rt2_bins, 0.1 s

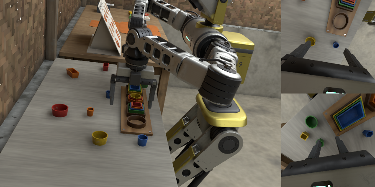R 307 -148 76, 1 0 -100, 34 94 1, 48. L 320 292 132, 0 0 -100, -100 0 0, 110. Base. Camera 399 1233 581, -10 -91 -40, -99 5 14

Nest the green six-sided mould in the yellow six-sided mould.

0 131 118 125 128 129 115 144 128 128 128 128 128 128 1 128 128 128
